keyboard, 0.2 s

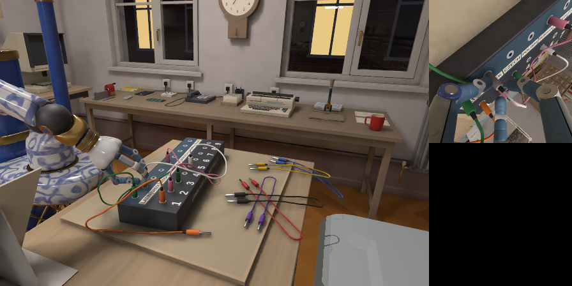R -199 365 698, 70 68 22, 65 -73 20, 25, tips 0 -22 146, 16 10 145, -18 10 145. Base. Camera 478, 0 36 93, 100 -1 0

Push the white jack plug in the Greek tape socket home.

> a1 r3 z9 index -3 -1 1 middle 3 -2 1
